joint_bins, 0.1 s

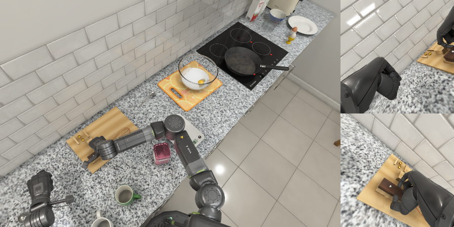R joints 91 52 -88 96 55 -78 74, 576 -301 37, -1 2 -100, 90 -44 -2, 13, tips 18 27 107, 18 66 108, 6 45 63, -10 42 56, -22 42 51. L joints 85 5 -76 51 79 -28 -5, 700 -115 100, 34 -37 -87, -59 63 -50, 0, tips 21 -44 80, 17 -47 124, 6 -44 75, -10 -40 66, -22 -38 60. Torso joints 273. Base. Camera 211 -42 1046, 8 -52 -85, -95 -30 10

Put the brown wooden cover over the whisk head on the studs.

128 128 128 128 128 128 128 0 128 128 128 128 128 128 128 128 128 128 128 128 128 128 128 128 128 128 128 128 128 128 0 128 128 128 128 128 128 128 128 128 128 128 128 128 128 128 128 128 128 128
